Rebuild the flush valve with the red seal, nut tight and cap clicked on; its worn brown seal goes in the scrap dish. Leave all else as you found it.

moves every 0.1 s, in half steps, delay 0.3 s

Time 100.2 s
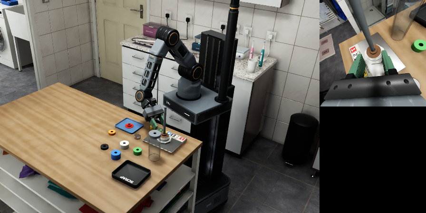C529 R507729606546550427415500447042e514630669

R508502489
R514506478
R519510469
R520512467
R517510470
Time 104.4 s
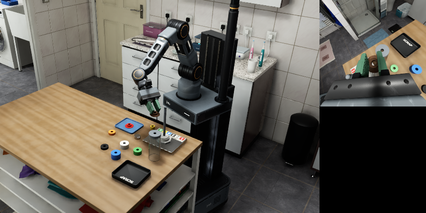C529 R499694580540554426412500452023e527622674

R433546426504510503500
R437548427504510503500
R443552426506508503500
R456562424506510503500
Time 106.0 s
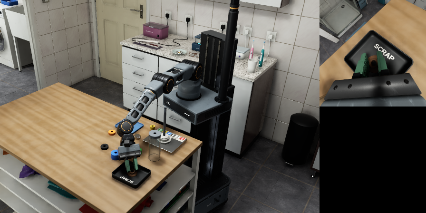C529 R476741533522564427404500471023e509682637

R500504500502500500519
hold
hold
hold
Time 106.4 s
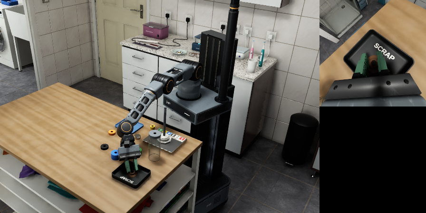C529 R476742533522564426404500471023e509683637

R500502500
hold
hold
hold
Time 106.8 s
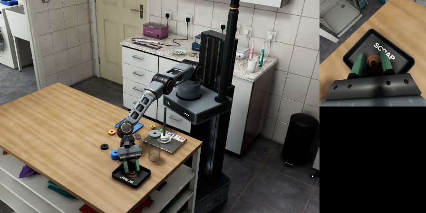C529 R476742533522564427404500471042e509684637

R495486515
R490472535498502500500
R482456558496502499500
R480450576496502497500
R479450590496502497500
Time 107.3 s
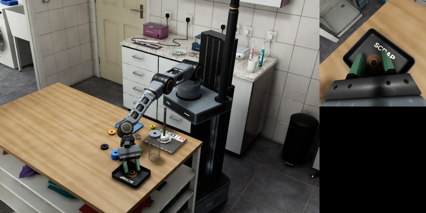C529 R476742534522565427404500471042e509681637

R482460598496502499500
R487476603494502499500
R489488608494502497500
R492498610496502497500
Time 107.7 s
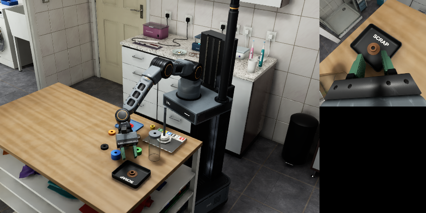C529 R472732548521562424404500473042e507661645

R492504610496502499500
R494510609496502499500
R494510609496502497500
R494510610496500497500
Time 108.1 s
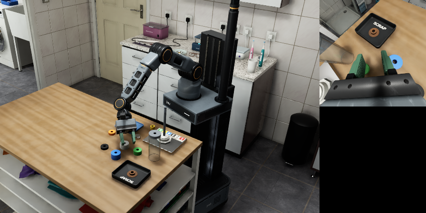C529 R469729570520559422403500475042e505647656

R494510610494500497500
R494510609494502499500
R495510607496502499500
R492510608496502499500
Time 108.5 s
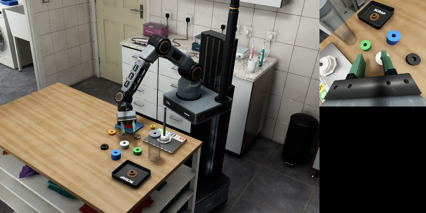C529 R467731593519556419403500477042e503640667

R492510608496502497500
R493510604496502497500
R495508594496500499500
R496508574496500499500
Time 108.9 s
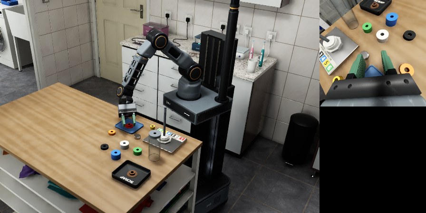C529 R466733616518553417402499478042e500637678

R496506550
R498504524
hold
R500500500
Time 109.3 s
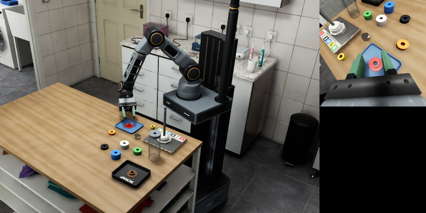C529 R464734636517550415402499480042e497636688

hold
R500502498
R499510494
R498520486
R499528480
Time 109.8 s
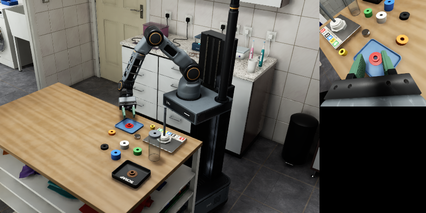C529 R464735639518550415402500480042e496636690

R500530478
R501524480
R503518484500500500477
R502512490
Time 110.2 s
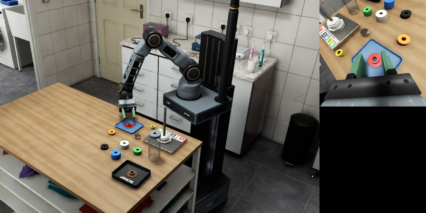C529 R464739636518550415402500479042e494639688

R501506496
hold
hold
hold
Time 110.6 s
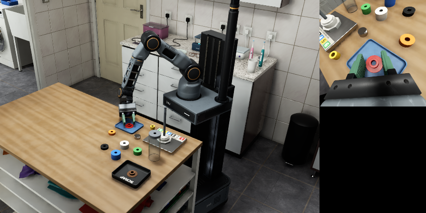C529 R464743633518550415402500479037e492642685

hold
R500500500500500500492
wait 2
R502480498
R507460495
R523444485500496500500
R539438474500490500500
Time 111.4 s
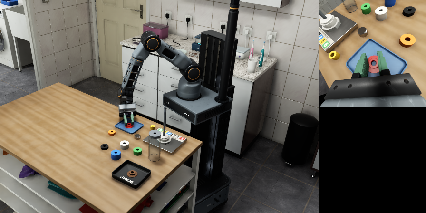C529 R464743633518550415402500479025e492643685

R551430464500488500500
R559424459498488500500
R564420456498486498500
R564422456500486498500
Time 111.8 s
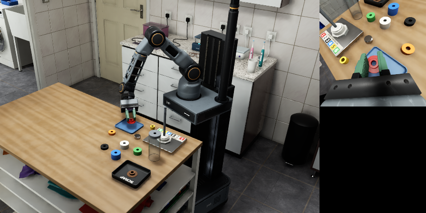C529 R469733630520550416403500477025e499635685

R564422456500486500500
R564420458498486500500
R562420457498486500500
R562422457500486500500
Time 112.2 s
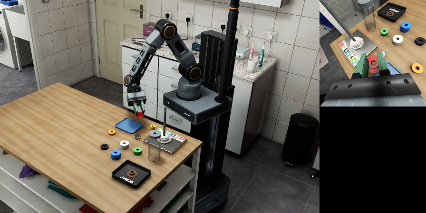C529 R482716621528550418405500468025e514624684

R562422457500486500500
R562422457500486500500
R557430459498488500500
R549442461498488498500
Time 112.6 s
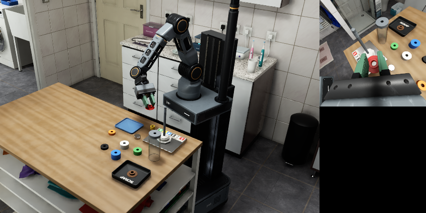C529 R496700612536550421409500459025e529617687

R541464460500490498500
R533486459500492500500
R522508467
R511522482500498500500
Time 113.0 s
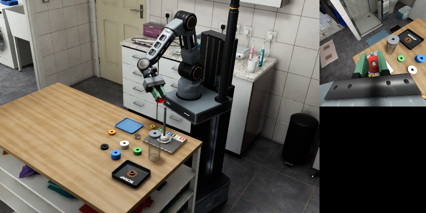C529 R508685604543550425413500450025e538614690

R503528494500498500500
R502524498
R500520500
R500518502
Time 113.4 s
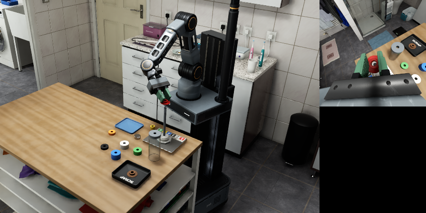C529 R513685597546550427415500447025e538615687

R500516502
R500514500
hold
hold
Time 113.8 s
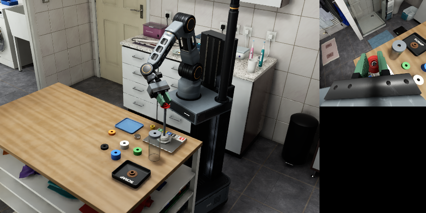C529 R513690597546550427416500446025e536616685

hold
R500522500
R500546500
R498572500
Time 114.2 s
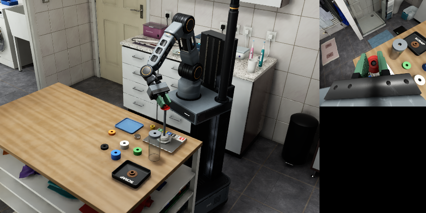C529 R513692597546550427416500446025e535616684

R498584500
R500594500
R500594500
R500592502
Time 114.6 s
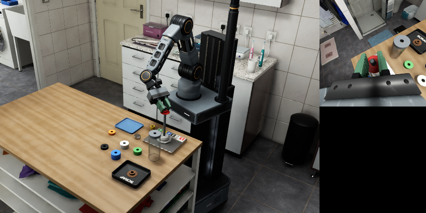C529 R513700597546550427416500446025e531618680

R500586502
R500568500
R500548500
R500528500
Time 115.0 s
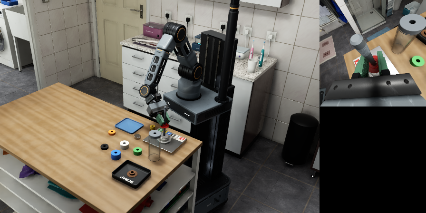C529 R513720596547550427416500446025e522626669

R500516502500500500517
R500508502
hold
hold
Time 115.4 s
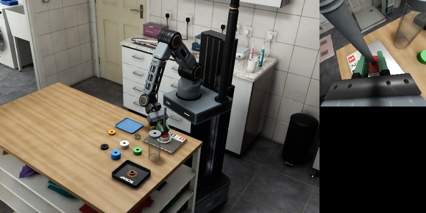C529 R513731596546550427416500446025e517632663

hold
hold
hold
hold
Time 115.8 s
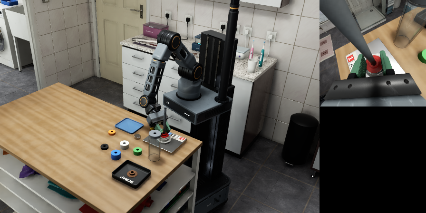C529 R513732597546550427416500446041e516633663

R490492509500504500500
R477484518500506500505
R460484524500508500500
R444490517500508500509
R426498504500510500500
R412506494500512500513
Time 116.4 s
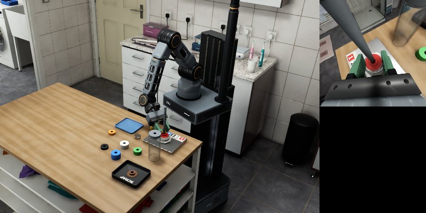C529 R511731598545550426414500448042e516632665

R403512488500512500500
R399514486500512500505
R399514486500512500500
R399514488500514500504
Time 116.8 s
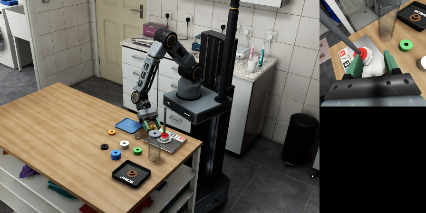C529 R496730600539550423411500455055e510634667

R403514488500514500500
R413512488500512500500
R435508491500508502500
R456504495500506502500
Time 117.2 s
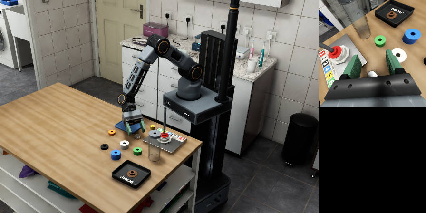C529 R475733597533550420407500462064e501642667

R478502496
R492500497500502500500
R500502500
hold
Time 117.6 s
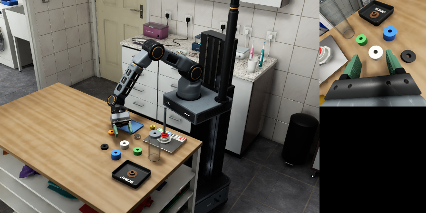C529 R460735595528550418405500468064e495649667

R502502498
R504510488
R508520477
R509528469
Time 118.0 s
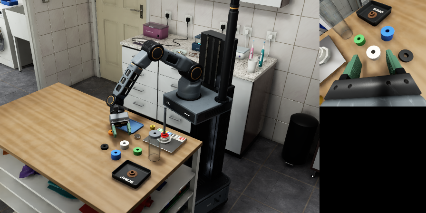C529 R459735595527550418405500469064e495649667

R511530467
R511528469
R508522475500500500473
R504512487
